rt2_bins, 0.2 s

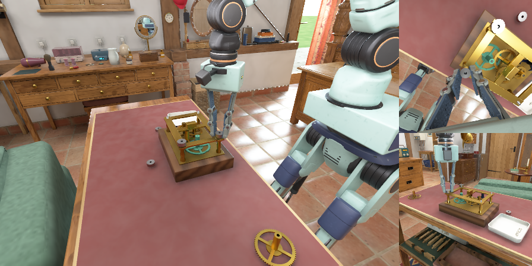R 446 -59 136, 0 -1 -100, 75 -66 1, 22. Base. Camera 673 398 428, -29 -81 -52, -94 35 -1

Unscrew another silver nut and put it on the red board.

0 128 128 128 128 129 220 228 128 128 128
